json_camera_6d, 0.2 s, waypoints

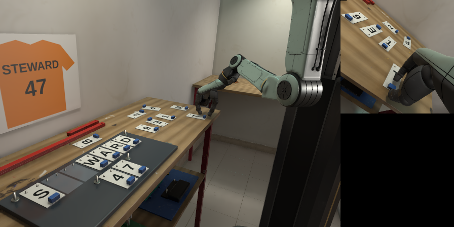R 164 -8 1101, -6 94 33, -92 -18 35, 13, tips 20 34 149, 21 79 150, 8 52 89, -14 48 80. Base. Camera 381, 6 -94 -33
{"arm": {"position": [0.164, -0.008, 1.101], "rotation": [-0.389, 0.282, -0.877, -0.919, -0.176, 0.352], "gripper": 0.013, "thumb": [0.020, 0.034, 0.149], "index": [0.021, 0.079, 0.150], "middle": [0.008, 0.052, 0.089], "ring": [-0.014, 0.048, 0.080]}, "base": [0.000, 0.000, 0.000]}

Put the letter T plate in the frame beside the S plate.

{"arm": {"position": [0.163, 0.000, 1.104], "rotation": [-0.390, 0.282, -0.877, -0.919, -0.177, 0.352], "gripper": 0.006, "thumb": [0.019, 0.039, 0.149], "index": [0.021, 0.073, 0.150], "middle": [0.008, 0.053, 0.089], "ring": [-0.014, 0.048, 0.080]}, "base": [0.000, 0.000, 0.000]}
